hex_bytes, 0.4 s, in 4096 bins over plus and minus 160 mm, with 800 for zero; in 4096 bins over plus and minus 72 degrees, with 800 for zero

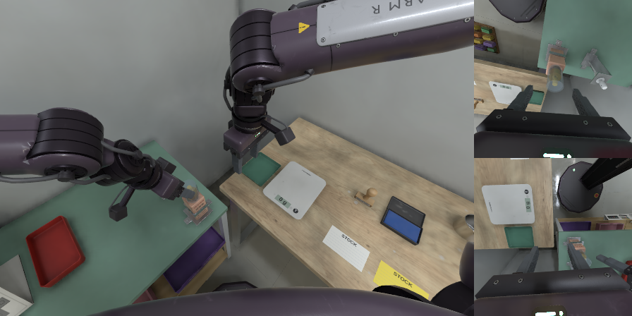R 24 369 296, 0 100 0, -64 0 -77, 58. L -161 438 261, 21 92 33, -83 0 55, 80. Base. Camera 648, 0 77 64, 100 0 0

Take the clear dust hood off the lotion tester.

8028077FE8008008007927E88238FE80080080045D800800800
